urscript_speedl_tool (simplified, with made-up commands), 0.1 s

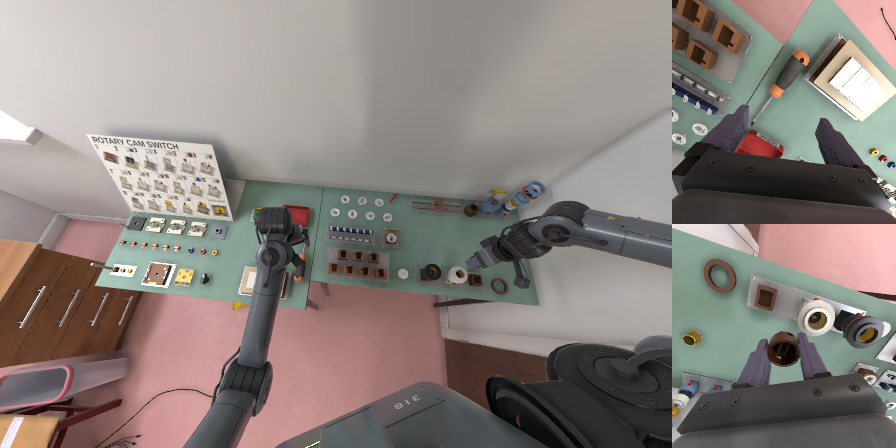R 449 704 167, 0 100 0, -93 0 -36, 39. L -143 694 211, 0 100 0, -94 0 -33, 94. Base. Camera 820, 0 92 39, 100 0 0

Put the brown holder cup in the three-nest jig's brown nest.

right: speedl(in_tool([0.150, -0.056, 0.020, -0.01, 0.01, -0.34]), a=5)
right: rq_move(176)
left: speedl(in_tool([0.000, 0.000, 0.000, 0.00, 0.00, 0.00]), a=5)
left: rq_move(0)
set_base([0.000, 0.000, 0.00])
